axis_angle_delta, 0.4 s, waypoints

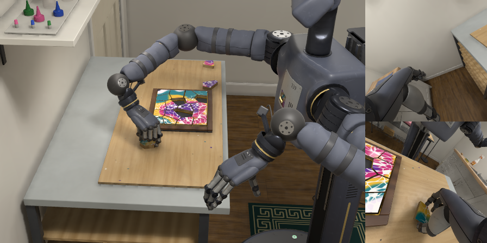R 541 -171 870, 0 0 -100, -74 67 0, 31, tips 15 15 124, 15 77 125, 6 44 74, -10 41 66, -21 39 60. L 421 384 1079, 0 0 -100, -100 0 0, 96, tips 15 12 123, 21 -106 124, 4 -106 125, -13 -107 122, -28 -104 102. Base. Camera 726 1244 1867, -17 -82 -54, -98 20 1

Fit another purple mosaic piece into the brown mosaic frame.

right position: -1.3 -1.4 2.8; rotation: 0.05 -0.11 -0.99 3.8; gripper: 1.5; thumb: 0.1 1.4 -0.2; index: 0.2 -1.3 -0.2; middle: 0.0 0.0 -0.5; ring: 0.0 0.0 -0.5; little: 0.1 0.1 -0.4
left position: 0.0 0.0 0.0; rotation: -0.99 -0.15 -0.01 0.1
base: 0.0 0.0 0.0
